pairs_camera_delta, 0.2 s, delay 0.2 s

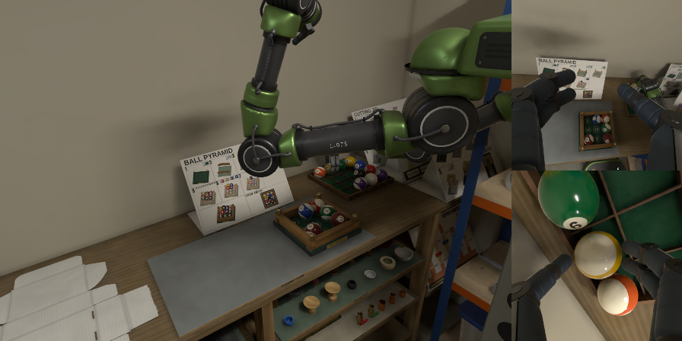R 365 -22 1598, 4 80 60, 19 59 -79, 57, tips 0 -38 146, 12 36 147, -12 37 147. L 78 -336 859, -23 15 96, 91 -33 26, 47, tips 0 33 145, 12 -32 147, -12 -32 146. Base. Camera 741, -8 -90 -43

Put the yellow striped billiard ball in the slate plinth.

R: position x=+0 y=+0 z=+0 rotation rx=-0.2 ry=-0.6 rz=+0.1 grip=-22 thumb thumb_x=+0 thumb_y=+9 thumb_z=-1 index index_x=+0 index_y=-8 index_z=-1 middle middle_x=+0 middle_y=-8 middle_z=-1 | L: position x=+0 y=+0 z=+0 rotation rx=+0.0 ry=+0.0 rz=+0.0 grip=+1 thumb thumb_x=+0 thumb_y=+0 thumb_z=+0 index index_x=+0 index_y=+0 index_z=+0 middle middle_x=+0 middle_y=-1 middle_z=+0 | base forward=+0 left=+0 turn_left=+0.0
